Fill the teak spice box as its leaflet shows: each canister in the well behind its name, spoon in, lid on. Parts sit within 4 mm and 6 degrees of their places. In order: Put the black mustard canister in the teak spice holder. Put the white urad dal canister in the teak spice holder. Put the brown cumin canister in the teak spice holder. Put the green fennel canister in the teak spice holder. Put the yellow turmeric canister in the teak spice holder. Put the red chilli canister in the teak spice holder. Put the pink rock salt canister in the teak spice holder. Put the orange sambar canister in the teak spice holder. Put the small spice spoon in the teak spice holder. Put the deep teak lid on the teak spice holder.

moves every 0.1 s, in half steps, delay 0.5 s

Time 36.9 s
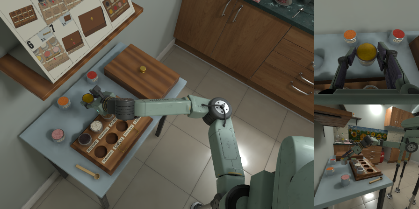C560 R453725383435560546558500581051e582700364

R533502403500494500500e506490499
R535502401500494500500e503486500
R535508404498494499500
R534518409498494499500
R525532429
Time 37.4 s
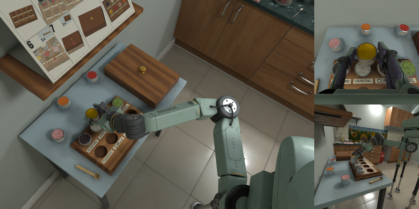C560 R462720360433560544554500584051e587695364

R515544452
R508540476500498500500
R503528492
R501514498
R500506500
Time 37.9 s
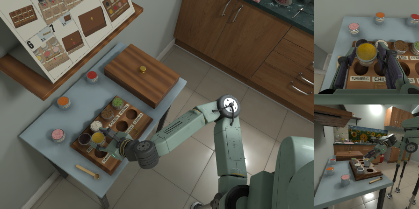C560 R472722335431560540550500587051e587693363

hold
hold
R500502500
R497506500
R497508500
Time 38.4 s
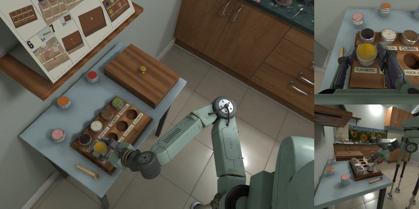C560 R473730330430560540549500587051e585697364

R497510500
R500510500
R501512498
R501512498
R500510500
R500510500
R500512500
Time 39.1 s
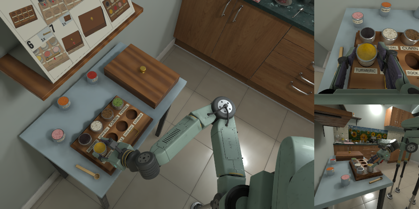C560 R472732331430560540549500587051e585698364

R500512500
R500510500
hold
hold
R500502500498500499510
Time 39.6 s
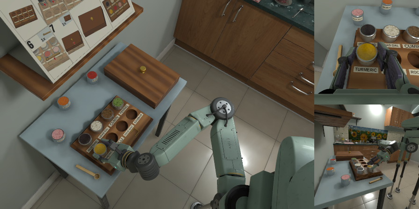C560 R472735330430560540549500587051e585700364

R500502500498500499508
hold
hold
R502496501
R499478504e503484500
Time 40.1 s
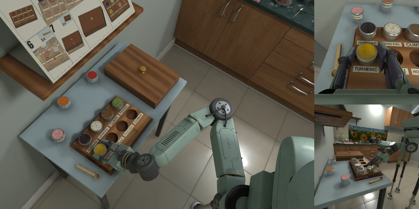C560 R472737330430560540549500587051e585701364

R497462515e510472500
R489454546502502501500
R484458577500506500503
R479472596500508500500
R476486604502508501504
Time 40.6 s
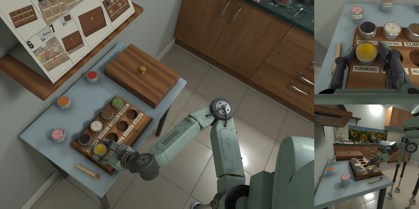C560 R473736331431560539549500587059e585701364

R476494608500506503500e520504500
R477498610500506503500
R480504606502508501500
R477508607500508500500
R476508608500508500500
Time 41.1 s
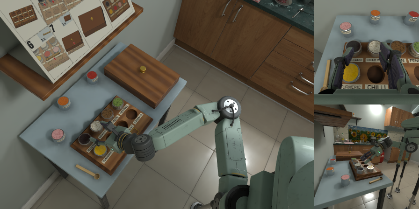C560 R469726348432560542553500585063e589696364

R476508608502508501504e484506501
R477510607502508501500e477508501
R477510607502508501505e470508500
R476512608502508501500e463508500
R476510601502506501500e463506503
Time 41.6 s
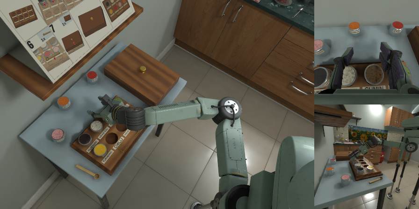C560 R462727377435560547558500581063e591698364

R480508589502506501500e464508499
R485508575502506501500
R488506551
R492508531502504501500
hold
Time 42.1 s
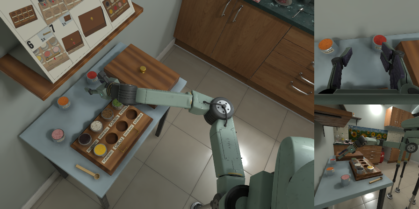C560 R455729406438559551564500577069e584699364

R499500502
hold
hold
R495512504
R491524509
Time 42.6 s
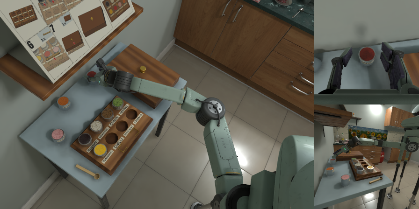C560 R452731421440559554567500574069e576701363

R491532509
R495534506500498500492
R498530503
R499522502500500500500
R500510500
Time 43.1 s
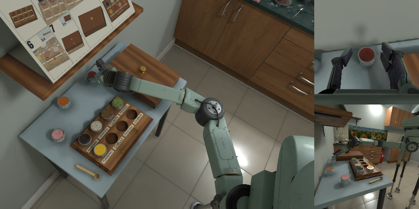C560 R451732422440558554567500574069e575701363

R500504500
hold
R500500500500500500481
hold
hold
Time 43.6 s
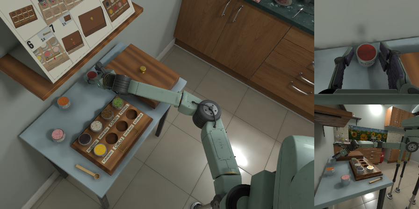C560 R450739423440558554567500575061e574706363

hold
hold
hold
R500498500
R500482500
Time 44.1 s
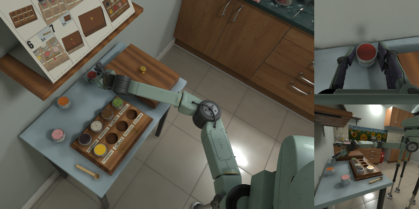C560 R450740423439558554567500575051e574706363

R498460499
R501434496
R505418486500498500500
R517430460
R528450434500496500500
R535472414500494500500
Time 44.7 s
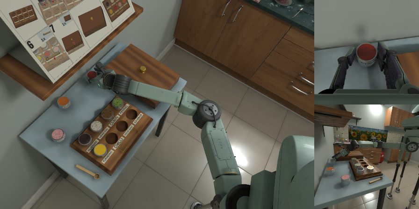C560 R450738423440558554567500575051e574705363

R538492407
R538500404500496500500
R539502399500494500500
R540502401498494499500e550494496
R540502401498494499500e541488495
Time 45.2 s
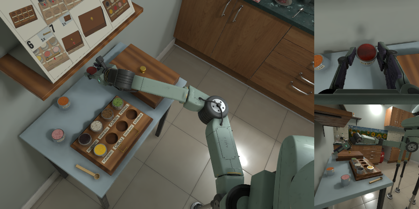C560 R454721415438558553565500576051e579697363

R540502401498494499500
R539500399498494499500
R539502402498494499500
R539502399
R539506402500496500500
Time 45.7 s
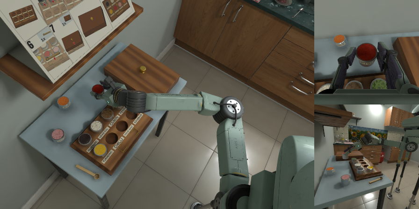C560 R464720389436558551562500579051e593696363

R536516410500494500500
R529532427
R518544451498496499500e502516501
R510542473e500516500
R503530490e502512501
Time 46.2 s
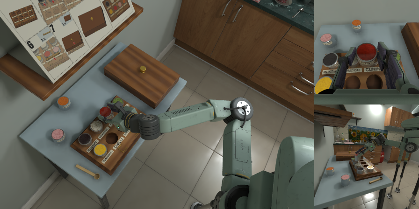C560 R475720362434558547558500581051e601695362

R500516497
hold
hold
hold
R500502500
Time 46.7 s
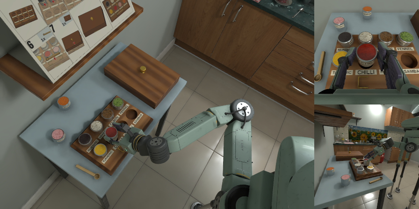C560 R482728346432558545555500583051e602698362

R499504502
R499506502
R500510500
R500512500
R500512500
R500510500
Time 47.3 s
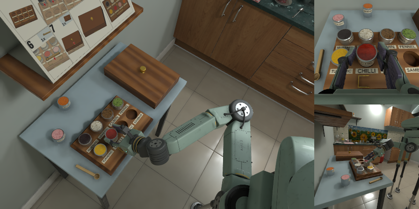C560 R482730345432559545555500584051e602699362

R501510498
R501512498
R500512500
R500510500
R500510500
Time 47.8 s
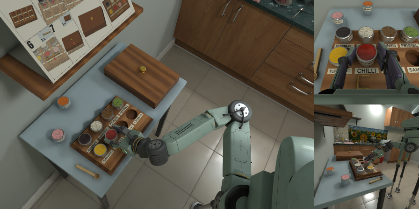C560 R482733346432559545555500584051e602700362

hold
hold
R500504500500500500510
R500504500500500500508
hold
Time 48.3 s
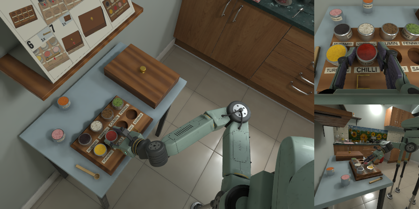C560 R482736346432559545555500584051e602702362

hold
R502496501
R502482501
R500464500
R493452500
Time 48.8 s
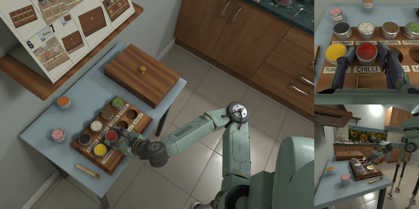C560 R482737345432558545555500584057e602703362

R481452499500500500503e480466503
R454466499500498500500e452470505
R424484499498496499504e422482505
R405498498e409492506
R399502496500496500500
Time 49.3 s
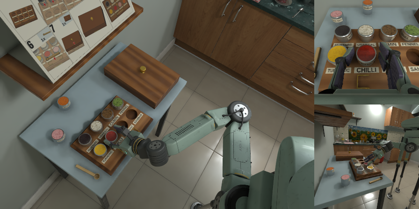C560 R482733346432558545555500584059e602701362

R398504497500496500500
R398506497500496500504
R398506497500496500500
R402504498500496500503
R415508498e431504482
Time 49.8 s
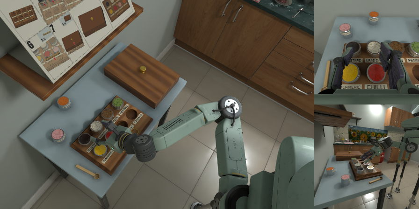C560 R467726345432559543554500584064e587695364

R432512498500498503500e447506484
R456516500502498501500e468506489
R477518501
hold
R498504499
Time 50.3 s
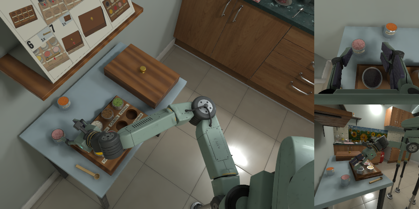C560 R439727345431560540551500586070e562696360

hold
hold
R496512502
R494522505
R492532504
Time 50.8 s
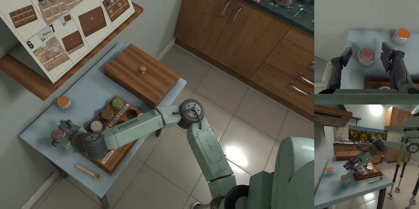C560 R429730344431560540550500587070e554697358

R494534505499500502491
R496530502
R499522502
hold
hold
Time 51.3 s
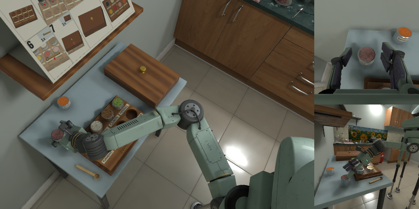C560 R428733345431560540550500587070e553699357

hold
R502500501500500500481
hold
hold
hold
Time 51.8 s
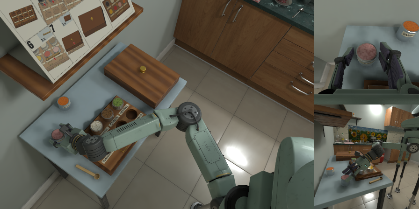C560 R427739345430560540550500587061e553703357

hold
hold
R498490499
R498470499
R504444501
R510420503
